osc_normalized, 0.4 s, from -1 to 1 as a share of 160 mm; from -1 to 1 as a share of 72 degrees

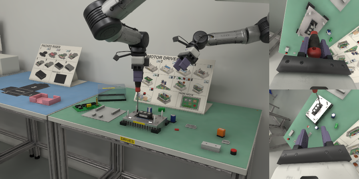R 428 -25 1107, -6 72 -69, 96 -14 -23, 42. L 457 191 1069, -1 0 -100, 81 -59 0, 33. Base. Camera -542 782 1349, 83 -48 -28, -49 -87 1

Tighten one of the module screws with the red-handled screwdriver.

[0.000, 0.000, 0.000, 0.000, 0.000, 0.000, 0.12, 0.008, -0.003, -0.003, 0.001, 0.000, 0.689, 0.58, 0.000, 0.000, 0.000]
